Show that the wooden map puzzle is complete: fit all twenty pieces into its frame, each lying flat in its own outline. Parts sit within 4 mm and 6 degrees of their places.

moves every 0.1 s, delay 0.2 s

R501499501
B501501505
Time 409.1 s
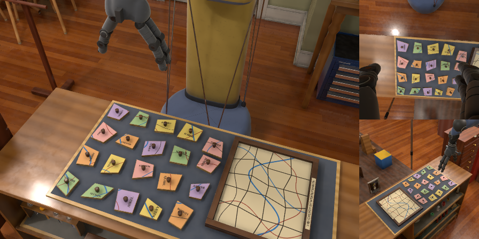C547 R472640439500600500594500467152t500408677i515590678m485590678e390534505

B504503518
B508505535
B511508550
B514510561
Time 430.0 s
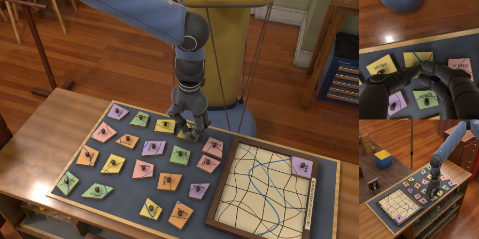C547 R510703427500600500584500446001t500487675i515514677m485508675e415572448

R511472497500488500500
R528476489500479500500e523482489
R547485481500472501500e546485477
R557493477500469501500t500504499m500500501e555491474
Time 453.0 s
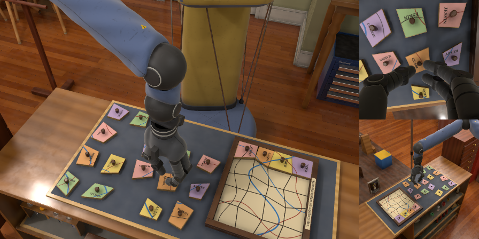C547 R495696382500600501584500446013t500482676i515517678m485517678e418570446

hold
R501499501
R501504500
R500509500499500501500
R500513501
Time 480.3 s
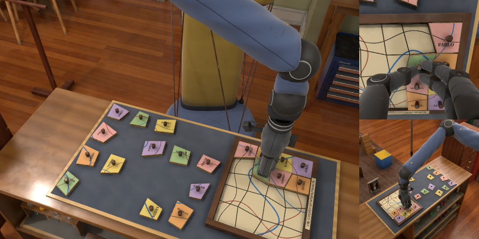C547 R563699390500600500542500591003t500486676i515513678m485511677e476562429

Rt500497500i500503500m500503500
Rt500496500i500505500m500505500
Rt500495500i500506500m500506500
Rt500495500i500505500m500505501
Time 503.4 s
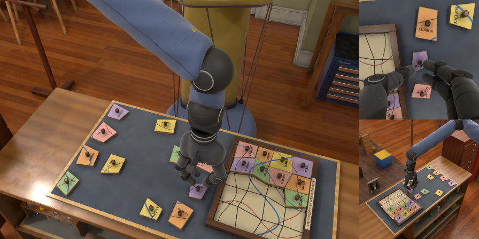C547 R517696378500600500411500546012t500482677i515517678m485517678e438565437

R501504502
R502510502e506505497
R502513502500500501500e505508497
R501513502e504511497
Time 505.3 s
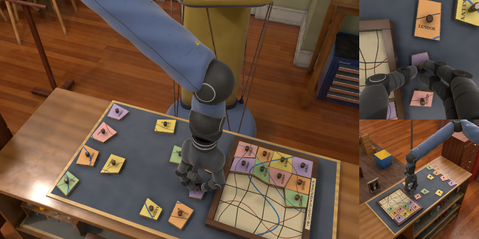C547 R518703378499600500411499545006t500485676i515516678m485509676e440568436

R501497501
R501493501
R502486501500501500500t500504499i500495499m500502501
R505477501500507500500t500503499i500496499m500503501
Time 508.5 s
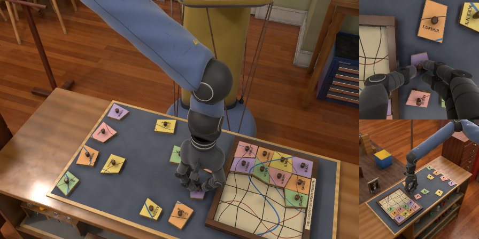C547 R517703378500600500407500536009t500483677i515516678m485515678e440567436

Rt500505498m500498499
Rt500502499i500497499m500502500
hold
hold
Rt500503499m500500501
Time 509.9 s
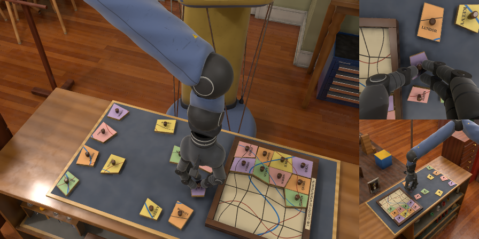C547 R518698378500600499409500540005t500486675i515515677m485513677e439565437

R552494494501544500500t500504499i500495499m500497499e541517485
R553497493500545500500t500505498e543517486
R554499494500545500500t500506498i500494498m500497499e546519487
R553499494500545500500i500493497
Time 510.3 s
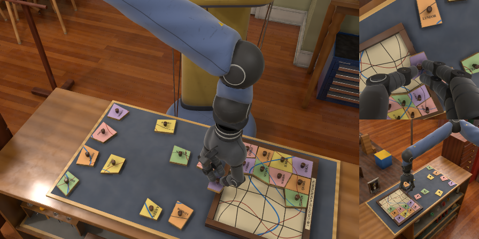C547 R533691376500600500440500580003t500487675i515514677m485511677e449567433

R552499494500545500500m500498499e547515491
R550500494499544500500t500506498i500492497e551504493
R545504496499543501500e547496496
R537507496499542500500t500505498e540505497
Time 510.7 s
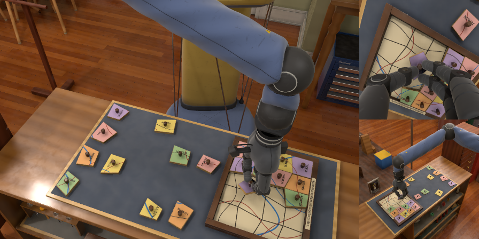C547 R555691372500600501501499600001t500488675i515514678m485509676e468574428

R522510498499535500500e527508498
R509510499499526500500e514506499
R501507501499515500500e503502500
Ri500493498
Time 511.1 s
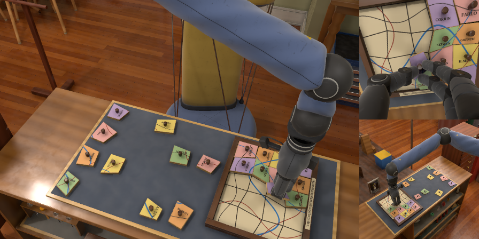C547 R570694370499600500556500583000t500488675i515514678m485508675e484574427

Rt500503499i500494498m500501501
R501498501500500500500t500501500i500495499m500503502
Rt500499501i500496499
R501499501500506500500
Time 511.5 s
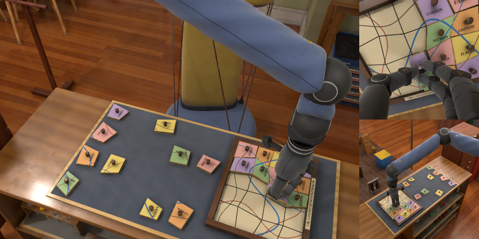C547 R570696370499600500567501574001t500488675i515514678m485508675e485574427

R500499501500513500500i500497499
R499500501500512500500t500502499i500496499
Rt500503499
R501502501
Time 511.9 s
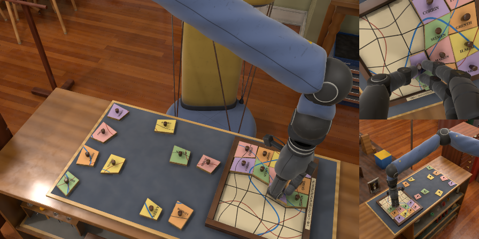C547 R570696370500600500573500568004t500486677i515514678m485511677e485575427

R502505501
R502505502
R503502502
R503501502t500502499
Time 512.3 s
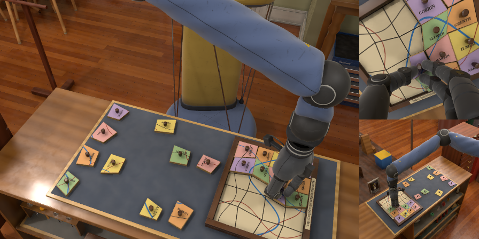C547 R570698370500600500576500564003t500487676i515514678m485511677e485577427

R502502502i500497499
Rt500501500i500499500
Rt500499500i500501500
Rt500498500i500502500m500502500
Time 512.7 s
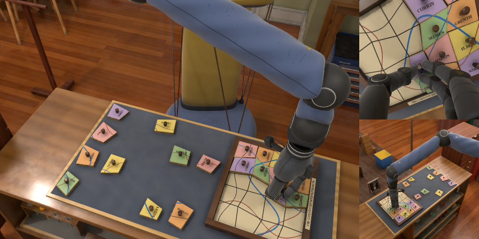C547 R571699371500600500576500564003t500487676i515514678m485511677e485578427

Rt500497500i500503500m500504500
Rt500496500i500504500m500505500
R501499501t500495500i500506500m500506500
Rt500495500m500505501
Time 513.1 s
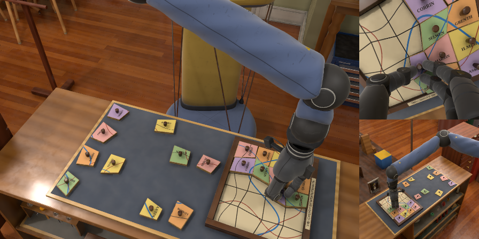C547 R571700371500600500576500565006t500485676i515516678m485512677e485578427

hold
Ri500502500
hold
R501495501m500501500
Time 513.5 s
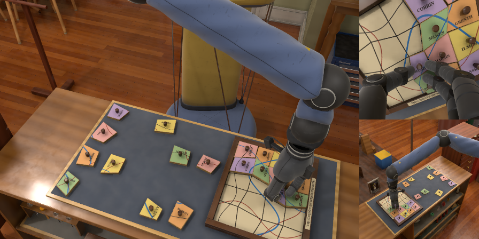C547 R571700371500600500576500565018t500479676i515521678m485518678e485578427

R500489501i500499500
R494483500500499500500i500498500e495487501
R484481499t500502500m500498500e491476502
R466484496500499500500e478477503
R450491494500499500500i500498500e463486504
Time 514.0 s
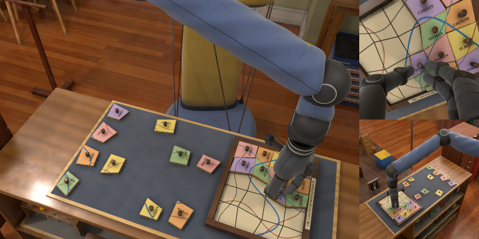C547 R570696371500600500576500565018t500479676i515521678m485519678e484575427

R436497493500499500500t500502499i500498499m500498499e453496505
R431498491500498500500t500501500i500498500m500499500e449495508
R430499492t500502500m500498500
R430499492501498500500t500504499i500497499m500497499
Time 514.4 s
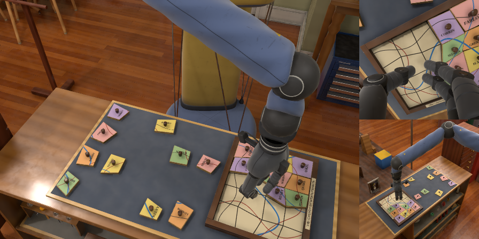C547 R550692368500600499575501566014t500481676i515519678m485517678e469567429

R430498491t500499500i500499500m500501500
R430498492500499501500e458498513
R433498492500499501500t500498501m500502501e462495514
R437498493500498500500
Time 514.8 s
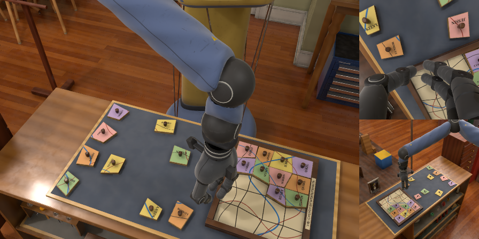C547 R521692364500600500573500568009t500484676i515516677m485515677e447565434

R447501494
R459503495500499501500
R474506497500499501500
R486506499
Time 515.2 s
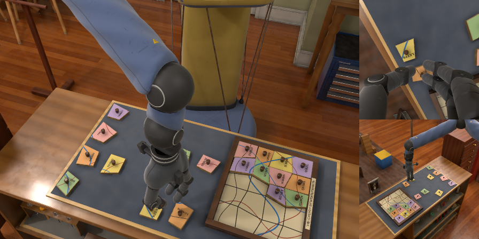C547 R494693361501600500572499570013t500482677i515517678m485517678e431564440

R494504500499499501500
hold
hold
R501498501500500500500
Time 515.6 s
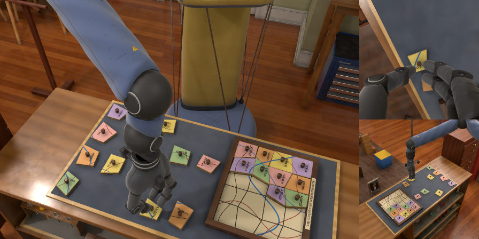C547 R486695360500600500571500570013t500482677i515517678m485517678e428565442

hold
R501499501
R502503501
R502509500
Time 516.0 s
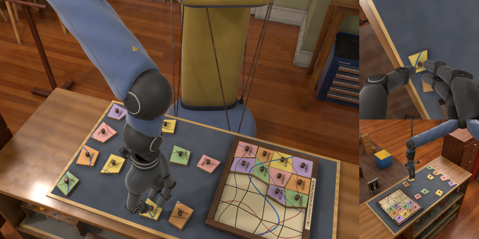C547 R486695360500600500571500571013t500482677i515517678m485517678e428565442

R502513500
R501514500e506510496
R501510500
R501506501t500503500i500498500m500497500
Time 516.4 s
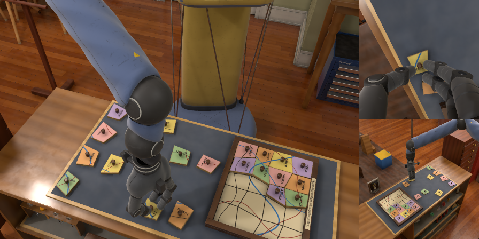C547 R486699360500600500571500571013t500482677i515517678m485517678e429568441

Rt500502500i500499500m500498500
Rt500505498i500497499m500496498
R501500501t500508497i500494498m500493498
Rt500509496i500492497m500493497
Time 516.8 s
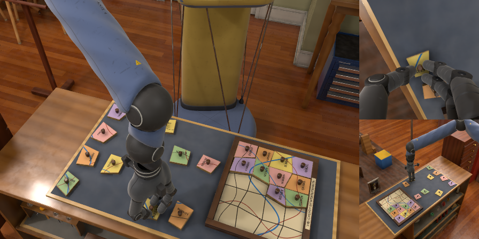C547 R486703360500600500571500571010t500483677i515516678m485515678e429569440

hold
Rt500506498i500493498m500497499
hold
hold
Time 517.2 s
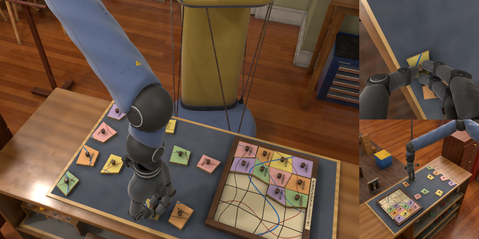C547 R486703360500600500571500571001t500488675i515514677m485509675e429569440

hold
R501498501t500506498i500492498m500499500
hold
R501497501
R500493501i500493498
R501488501t500505498
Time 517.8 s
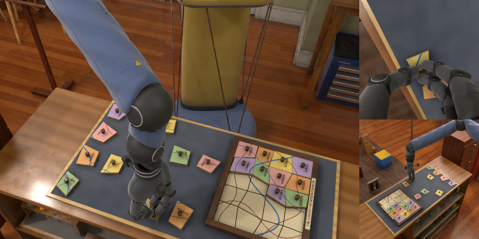C547 R486703360500600500571500571000t500488675i515514678m485507675e429569440

R504479502t500504499i500493498m500501501
R509471503500501500500t500503499i500494498
R526473507m500502501
R546482512501502500500t500502499i500495498e523493491
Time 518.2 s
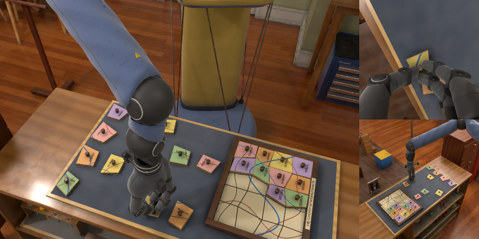C547 R487697360500600500571500571000t500488676i515514678m485507676e429567441

R560492515e532497487
R564496515500502500500t500501500i500496499m500502501
R562499516
R561499516500502500500i500496498
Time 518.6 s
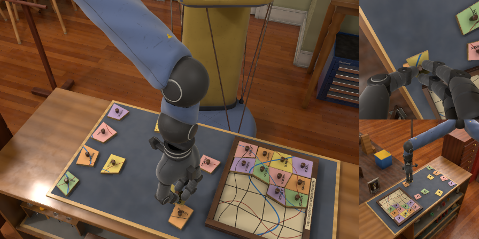C547 R506691364500600500572500569002t500487676i515514678m485509676e436562438

R561499517t500503499e540506487
R562499516500502500500t500502499e542505488
R562498515i500496499e543506489
R561500516500501500500e544508490
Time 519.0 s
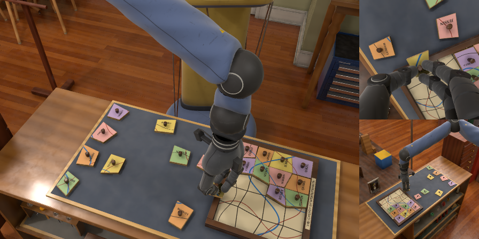C547 R531691370500600500574500567003t500487676i515514678m485510677e450564433

R552503514500502500500e539510492
R541508511e531513494
R523511507500501499500e519513496
R509511503500501499500
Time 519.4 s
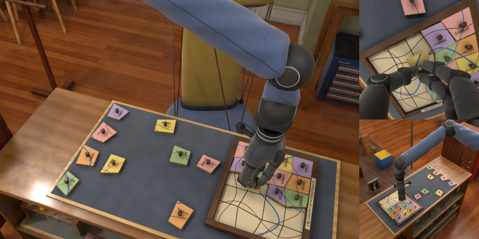C547 R555692376499600500576501565003t500487676i515514678m485510677e468566429

R501506501
hold
hold
hold
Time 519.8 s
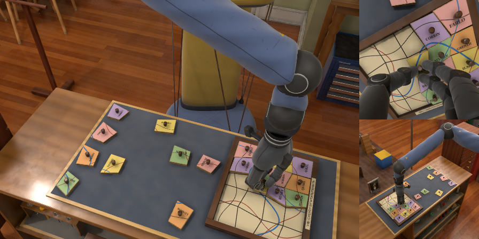C547 R559696377500600500577500564003t500486676i515514678m485510677e472570428

R500499501500496500500
R498499501500494500500
R499500501500495500500
R500500501
R501503501
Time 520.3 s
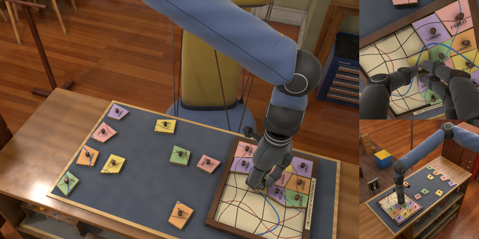C547 R558696377500600500574500568003t500486676i515514678m485510677e472569428

R501505501
R502505502
R503503502
R503502502
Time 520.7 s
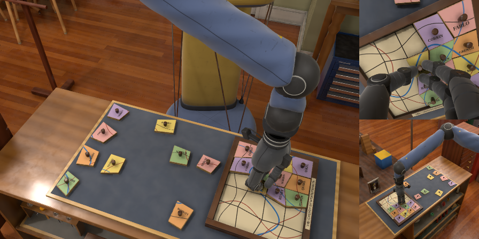C547 R558698377500600500572500569003t500486676i515514678m485510677e472570428

R502501502i500497499
Rt500501500i500499500
R501499501t500499500i500501500m500501500
Rt500498500i500502500m500503500
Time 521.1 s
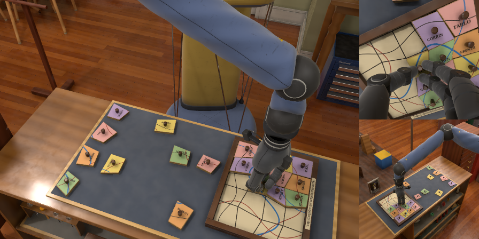C547 R559700377500600500572500569003t500486676i515514678m485510677e473571428

Rt500496500i500504500m500504500
Rt500495500i500505500m500505500
R501499501t500494500i500504500m500506501
Rt500495500i500502500m500505501
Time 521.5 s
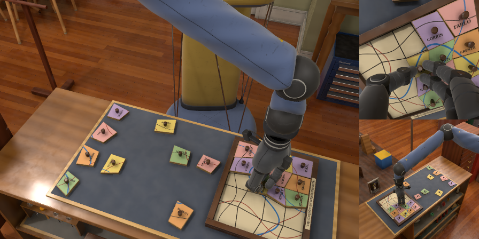C547 R559700377500600500572500569007t500485676i515516678m485512677e473571428

Rt500496500m500504501
Rt500498500
R501498501t500501500
R501494501
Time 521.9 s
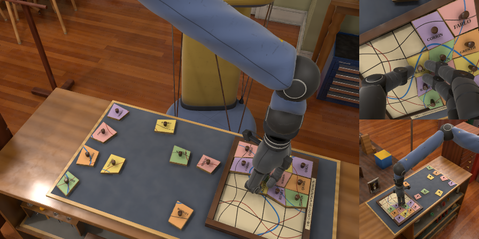C547 R559700377500600500572500569018t500478676i515519678m485518678e473571428

R499488501
R492483498
R482481494t500502500i500498500m500498500
R465486486t500502499i500497499m500497499
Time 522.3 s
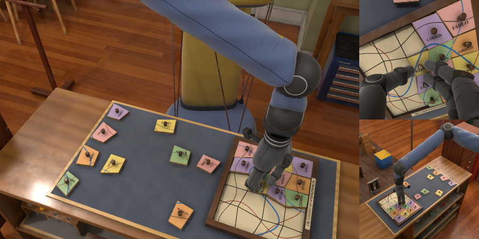C547 R559697377500600500572500569017t500479676i515519678m485519678e472570428

R450492480500499500500t500502500i500498500m500498500e472494505
R435497475t500502499i500497499m500498499e465496507
R429498473t500500501i500499500m500500501e461497509
R432499475
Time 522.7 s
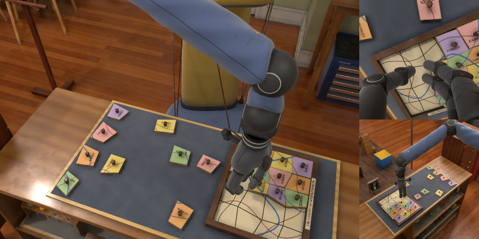C547 R542692370500600500572500570013t500481676i515517678m485517678e463566430

R440499478499499501500
R453501482i500501500
R465503487m500500499
R478506492
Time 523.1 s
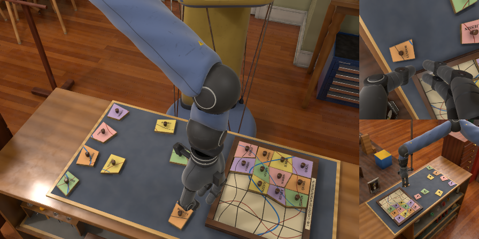C547 R514693360500600500571500570013t500481677i515516678m485517679e447565434

R488506496
R496503499
hold
hold
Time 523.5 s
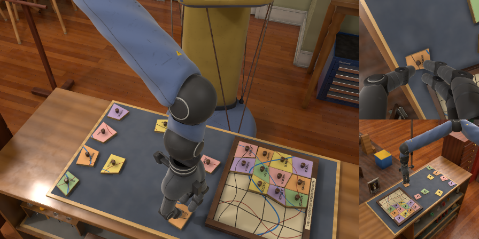C547 R505695356500600500571500570013t500481677i515517678m485517678e443567435

hold
R501499501
R501502500
R502507500
R502512500e506509497
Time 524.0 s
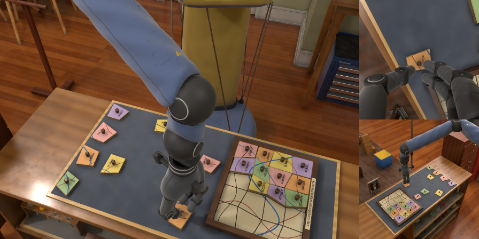C547 R505696357500600500571500570013t500481677i515517678m485517678e442567435

R501514501e506509497
R501512501
R501508501
R501503501t500505500i500496500m500496500
